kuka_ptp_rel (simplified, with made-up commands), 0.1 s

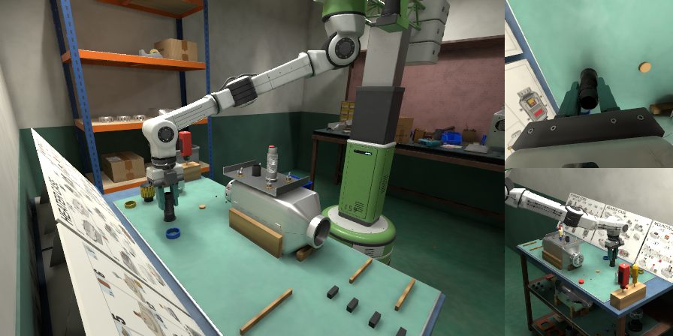R joints 44 67 -92 39 -103 71 87, 910 -200 65, 0 0 -100, -100 0 0, 32. Torso joints 508. Base. Camera 1186 484 407, -65 -70 -30, -74 68 2

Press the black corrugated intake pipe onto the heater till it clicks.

GRIP(1.0)
